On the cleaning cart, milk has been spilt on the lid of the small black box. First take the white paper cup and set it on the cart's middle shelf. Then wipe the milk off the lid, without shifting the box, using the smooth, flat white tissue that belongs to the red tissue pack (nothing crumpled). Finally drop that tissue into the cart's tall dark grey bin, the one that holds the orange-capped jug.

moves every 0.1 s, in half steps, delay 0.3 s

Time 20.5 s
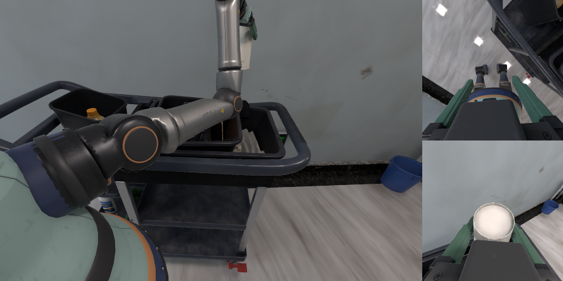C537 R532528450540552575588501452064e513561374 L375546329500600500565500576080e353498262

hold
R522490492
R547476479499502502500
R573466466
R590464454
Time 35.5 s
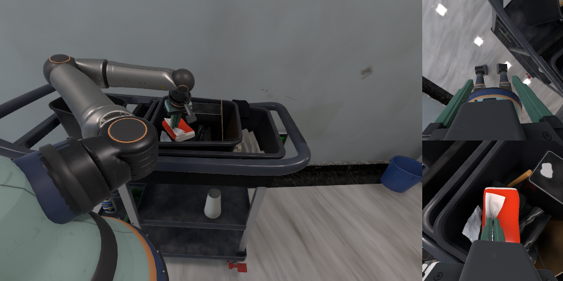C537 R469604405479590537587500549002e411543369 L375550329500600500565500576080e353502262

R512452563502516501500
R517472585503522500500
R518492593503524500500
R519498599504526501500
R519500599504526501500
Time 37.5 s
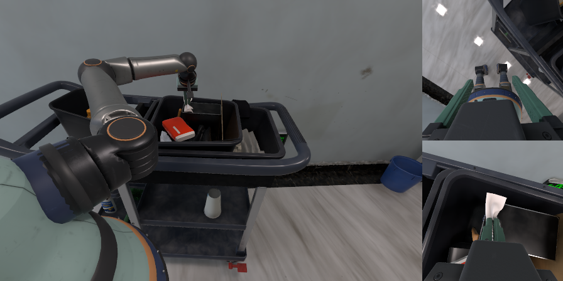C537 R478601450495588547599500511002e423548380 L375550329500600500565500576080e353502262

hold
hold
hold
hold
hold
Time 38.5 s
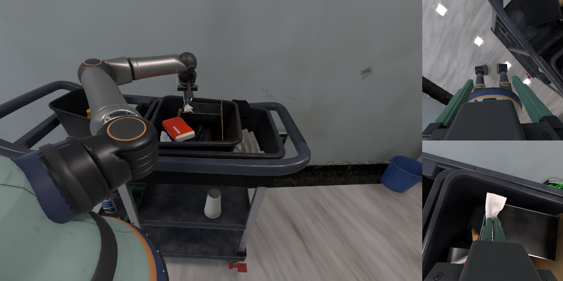C537 R478601450494588547599500511002e423548380 L375550329500600500565500576080e353502262

R500510500
R500512500
R500512500
R500510500
R500510500
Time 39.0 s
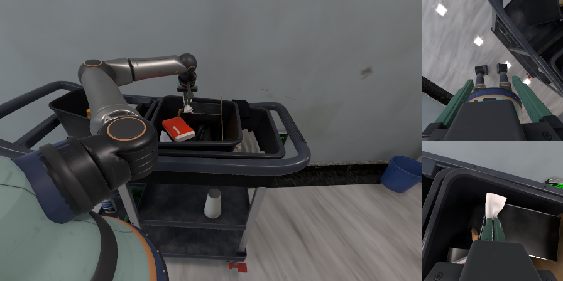C537 R478602450494588547599500511002e423549380 L375550329500600500565500576080e353502262

R500512500
R500512500
R500500500
hold
hold
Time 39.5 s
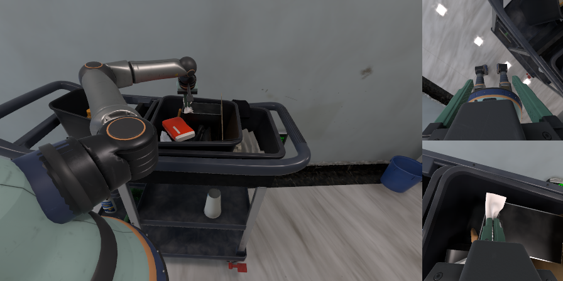C537 R477604450495588547599500511002e423550380 L375549328500600500565500576080e353502262

hold
hold
hold
R497500498
R497500495
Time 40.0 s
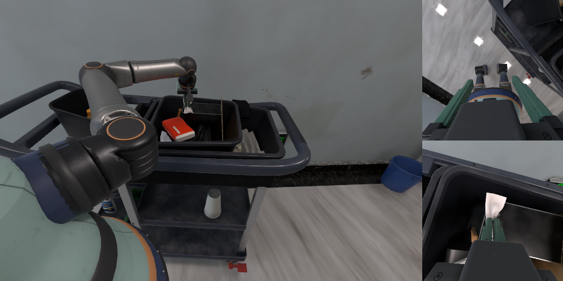C537 R477604450495588547599500511002e423550380 L375550329500600500565500576080e353502262

R498500493
R502500494
R504500495
R507500498
R509500502
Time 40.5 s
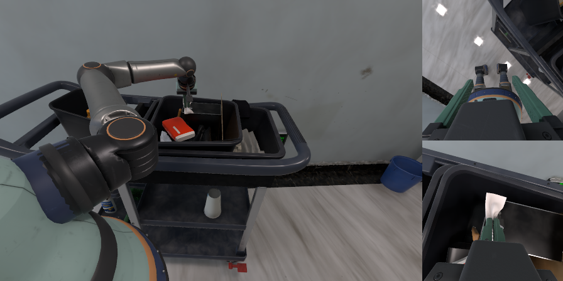C537 R477604449495588547599500511002e422550379 L375550329500600500565500576080e353502262

R509500505
R508500509
R504500511
R500500513
R496500515
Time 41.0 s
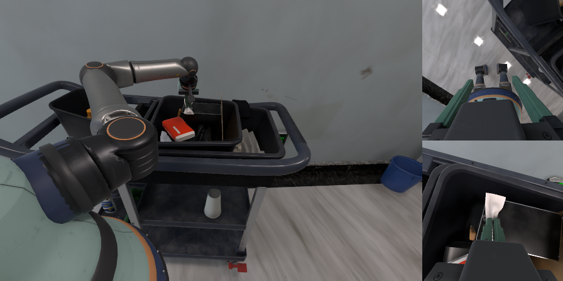C537 R479604450494588547599500511002e424550381 L375550329500600500565500576080e353502262

R493500512
R491500508
R493500502
hold
hold
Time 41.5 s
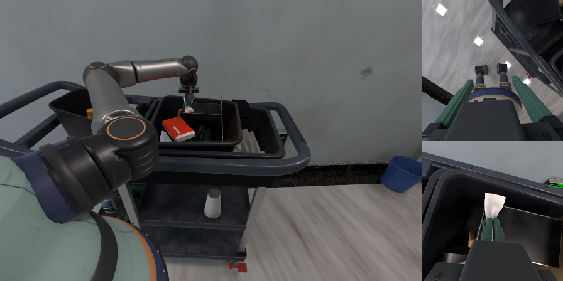C537 R478604453495588547599500511002e425550381 L375550329500600500565500576080e353502262

hold
hold
hold
hold
R496500502
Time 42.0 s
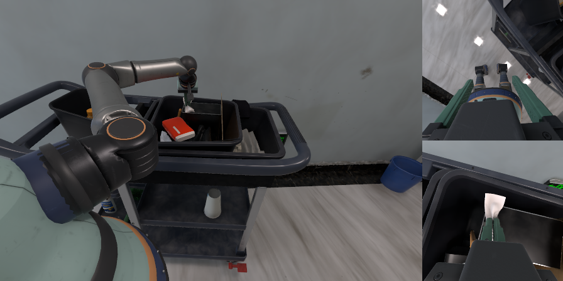C537 R478604453495588547599500511002e424550381 L375550329500600500565500576080e353502262

R492500504500502500500
R488500503
R484500500
R482500496
R486500492
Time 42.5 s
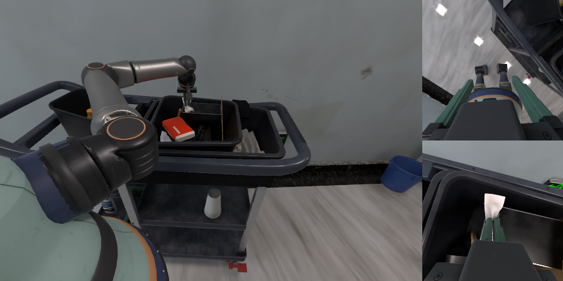C537 R476604453495588547599500510002e423551380 L375550329500600500565500576080e353502262

R493502487
R495502483
R501500483
R504500482
R508500483
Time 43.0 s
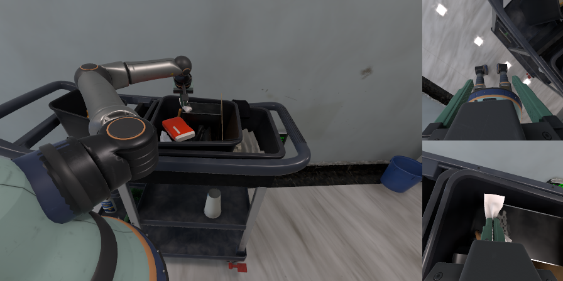C537 R473604451495588547599500510002e420551378 L375550329500600500565500576080e353502262

R511500486
R513500490
R515500491
R516500492
R517500495
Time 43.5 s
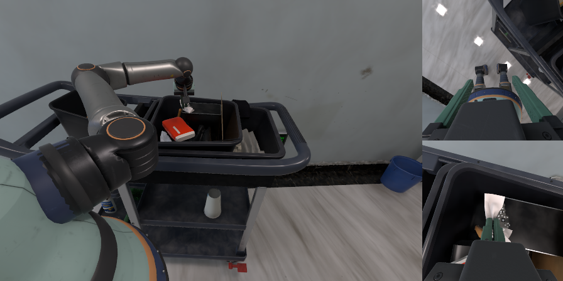C537 R475604447495588547599500510002e420550378 L375550329500600500565500576080e353502262

R518500499
R518500504
R514500508
R510500513e512494507
R506500515
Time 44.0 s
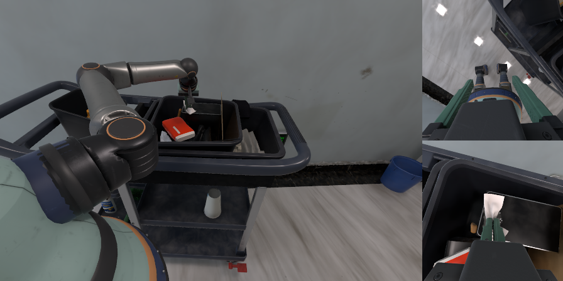C537 R480604446495588547599500510002e422550380 L375550329500600500565500576080e353502262

R502500517
R501502518
R498502519
R495500516
R495500516
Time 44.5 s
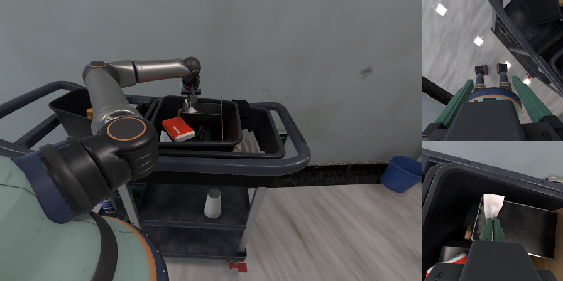C537 R481604450495588547599500510002e425550382 L375550329500600500565500576080e353502262

R494500518
R492500517
R490500515
R489500514
R489500514
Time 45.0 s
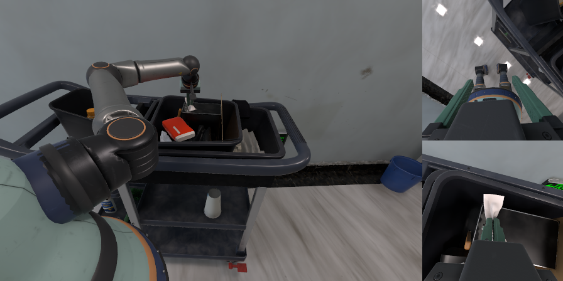C537 R480604455495588547599500510002e427551382 L375550329500600500565500576080e353502262

R487500513
R487500510
R485500506
R486500499
R489500491
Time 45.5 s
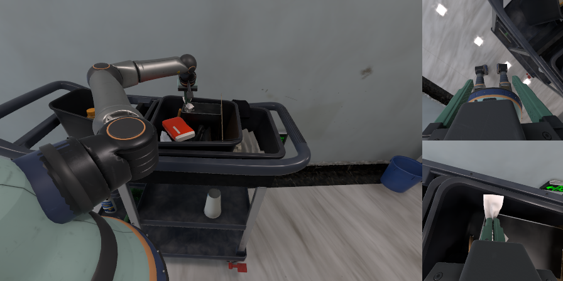C537 R476604458495588547599500510002e426551382 L375550329500600500565500576080e353502262

R494500485
R496500482
R499500482
R499500482
R502500481
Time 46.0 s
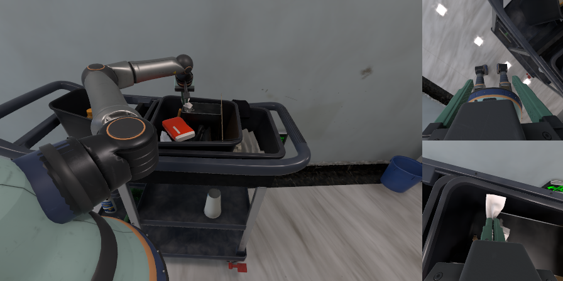C537 R474604456495588547599500510002e423551380 L375550329500600500565500576080e353502262

R504500482
R502500484
R502500484e491494493
R504500482e492494494
R505502481e492496494
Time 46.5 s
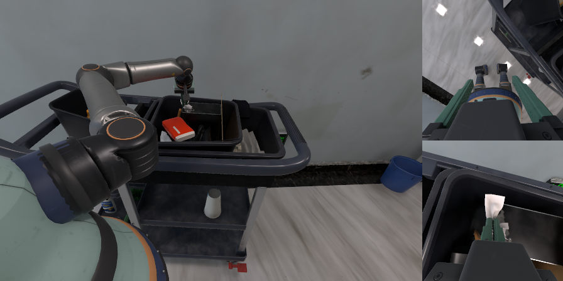C537 R474604451495588547599500510002e421551379 L375550329500600500565500576080e353502262

R504502482e494498495
R504500485e494498495
R505500491e498498499
R502500497
hold
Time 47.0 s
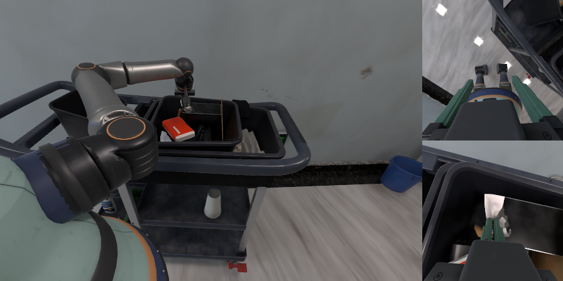C537 R475604446495588547599500510002e419550377 L375550329500600500565500576080e353502262

hold
hold
hold
hold
R503500492
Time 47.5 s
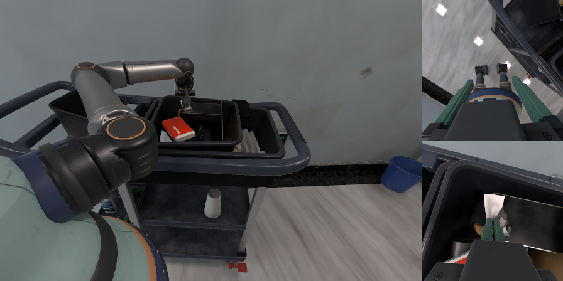C537 R476604446495588547599500510002e419550377 L375550329500600500565500576080e353502262

R507500485
R506500482501498498500
R507500485
R508500493
R509500502
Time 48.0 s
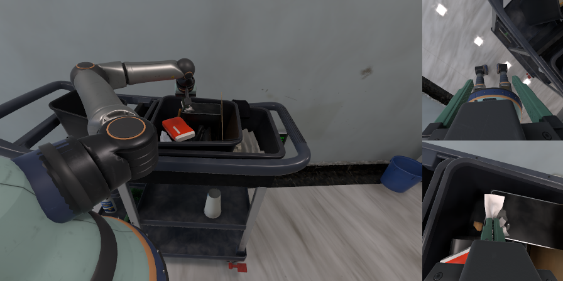C537 R477604443495588547599500511002e419550377 L375550329500600500565500576080e353502262

R507500511
R502500517
R499500517
R499500517
R498500519
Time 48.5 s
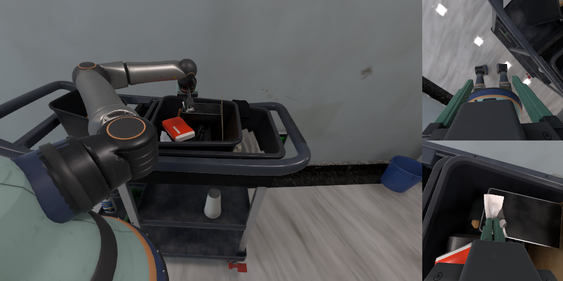C537 R478604444495588547599500511002e420550378 L375550329500600500565500576080e353502262

R495500519
R496500518
R496498515
R490494510
R481484505
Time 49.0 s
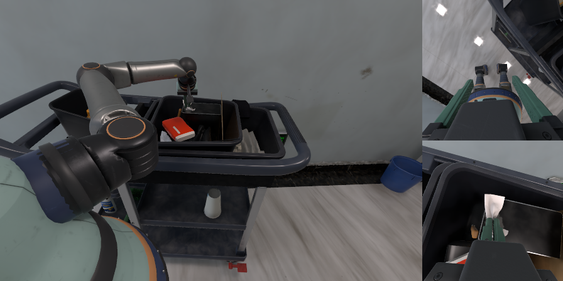C537 R478604449495588547599500511002e422550379 L375550329500600500565500576080e353502262

R468468502
R458454502
R448448502
R442450502
R448462502e477478474
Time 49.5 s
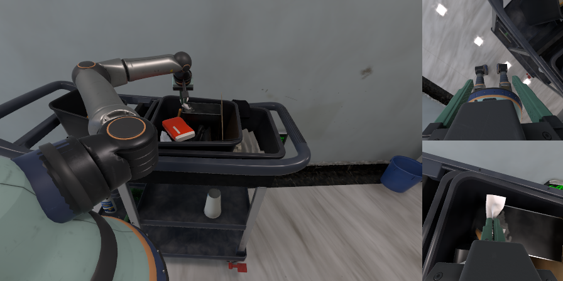C537 R471598451495588547599499511002e419548377 L375550329500600500565500576080e353502262

R460474502
R480488502
hold
hold
hold
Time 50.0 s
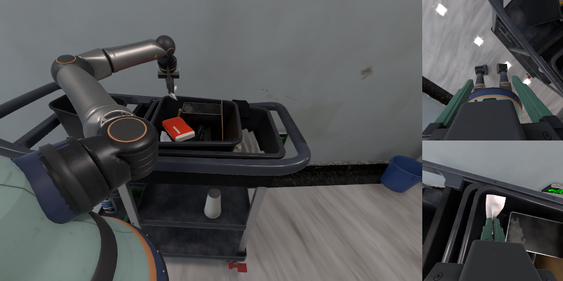C537 R459589451495588547599500511002e413544371 L375549329500600500565500576080e353502262

hold
R500500500
hold
hold
hold
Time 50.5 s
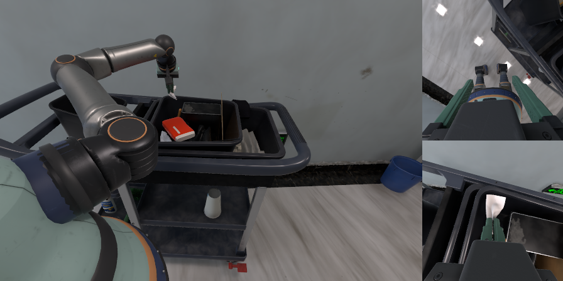C537 R459589451495588547599500511002e413544371 L375550329500600500565500576080e353502262

hold
hold
hold
hold
hold
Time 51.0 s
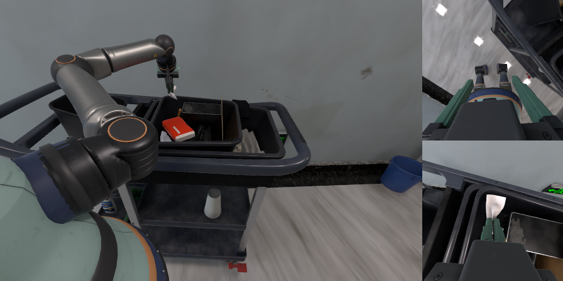C537 R459589451495588547599500511002e413544371 L375550329500600500565500576080e353502262

hold
hold
hold
hold
hold
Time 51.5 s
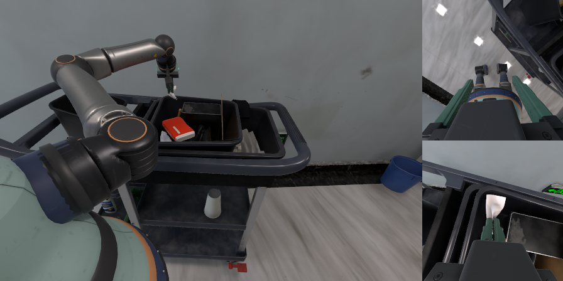C537 R459589451495588547599500511002e413544371 L375550329500600500565500576080e353502262

hold
hold
hold
R477494500497496500500
R450488499496488502500
